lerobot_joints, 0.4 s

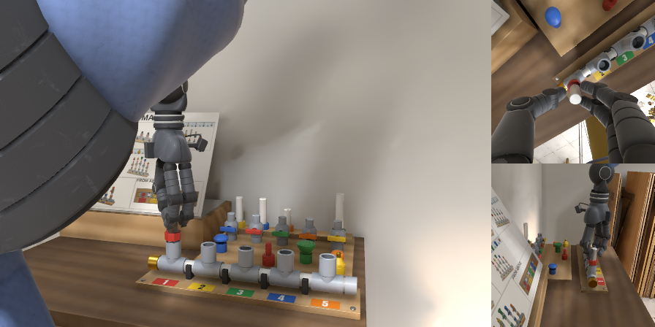R joints 132 13 -117 127 -53 23 -43, 534 47 958, 0 0 -100, -43 -90 0, 22, tips 0 -23 176, 15 22 178, -15 22 178. Torso joints 568. Camera -35 -471 1168, 85 51 -14, 51 -86 -1
{"j1.pos": 131.6, "j2.pos": 13.4, "j3.pos": -116.8, "j4.pos": 127.1, "j5.pos": -53.3, "j6.pos": 23.0, "j7.pos": -42.9, "grip.pos": 15, "thumb_x.pos": 0.0, "thumb_y.pos": -23.3, "thumb_z.pos": 176.3, "index_x.pos": 15.2, "index_y.pos": 21.5, "index_z.pos": 177.9, "middle_x.pos": -15.2, "middle_y.pos": 21.7, "middle_z.pos": 177.7, "t1.pos": 568.0}

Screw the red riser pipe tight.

{"j1.pos": 133.9, "j2.pos": 12.3, "j3.pos": -119.3, "j4.pos": 127.5, "j5.pos": -49.9, "j6.pos": 23.6, "j7.pos": -86.5, "grip.pos": 14, "thumb_x.pos": 0.0, "thumb_y.pos": -23.3, "thumb_z.pos": 175.7, "index_x.pos": 15.2, "index_y.pos": 22.3, "index_z.pos": 177.7, "middle_x.pos": -15.2, "middle_y.pos": 21.0, "middle_z.pos": 177.6, "t1.pos": 567.8}
